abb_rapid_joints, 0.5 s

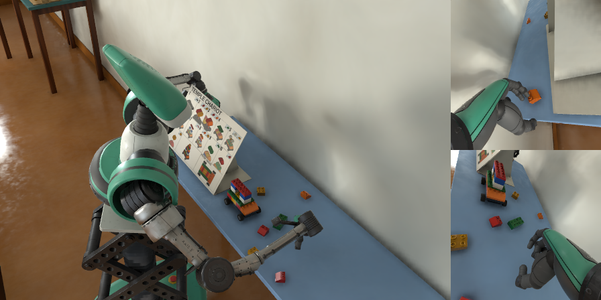R joints 52 34 -43 83 79 -76 -51, 537 -124 78, -1 -1 -100, 18 98 -1, 24, tips 16 19 106, 17 74 108, 7 43 74, -10 40 66, -22 40 59. L joints 139 117 -135 66 115 -71 -86, 271 658 39, -1 -1 -100, -84 54 0, 49, tips 15 -15 124, 24 -79 125, 6 -79 125, -10 -40 66, -21 -39 59. Torso joints 246. Base. Camera 190 -1113 1285, 7 78 -63, 100 -7 3
T_ROB_R: MoveAbsJ [51.7,34.1,-43.0,82.5,79.2,-76.1,-51.0], vmax, fine, tool0;
T_ROB_R: g_MoveTo 24.0;
T_ROB_R: Set_thumb [16.5,19.4,106.2];
T_ROB_R: Set_index [16.5,73.8,108.1];
T_ROB_R: Set_middle [6.6,43.1,74.0];
T_ROB_R: Set_ring [-10.0,40.2,65.7];
T_ROB_R: Set_little [-21.7,39.6,59.4];
T_ROB_L: MoveAbsJ [138.9,116.6,-135.2,65.5,114.5,-71.1,-85.6], vmax, fine, tool0;
T_ROB_L: g_MoveTo 49.4;
T_ROB_L: Set_thumb [14.9,-14.7,124.4];
T_ROB_L: Set_index [23.9,-78.9,125.0];
T_ROB_L: Set_middle [6.1,-79.3,125.1];
T_ROB_L: Set_ring [-9.8,-40.4,66.1];
T_ROB_L: Set_little [-21.5,-39.4,59.5];
Set_torso [245.7];
Set_base [0.0,0.0,0.0];

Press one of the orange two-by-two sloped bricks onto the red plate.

T_ROB_R: MoveAbsJ [51.7,34.0,-43.0,82.5,79.2,-76.1,-50.9], vmax, fine, tool0;
T_ROB_R: g_MoveTo 23.8;
T_ROB_R: Set_thumb [16.7,19.8,106.2];
T_ROB_R: Set_index [15.8,74.5,109.0];
T_ROB_R: Set_middle [6.6,43.1,74.1];
T_ROB_R: Set_ring [-10.0,40.1,65.6];
T_ROB_R: Set_little [-21.3,39.5,58.8];
T_ROB_L: MoveAbsJ [138.8,117.3,-134.4,60.9,115.2,-73.6,-90.4], vmax, fine, tool0;
T_ROB_L: g_MoveTo 49.6;
T_ROB_L: Set_thumb [15.0,-14.4,124.4];
T_ROB_L: Set_index [23.9,-79.1,125.0];
T_ROB_L: Set_middle [6.0,-79.3,125.0];
T_ROB_L: Set_ring [-9.9,-40.6,65.3];
T_ROB_L: Set_little [-20.9,-39.4,58.9];
Set_base [-0.1,-0.1,0.0];
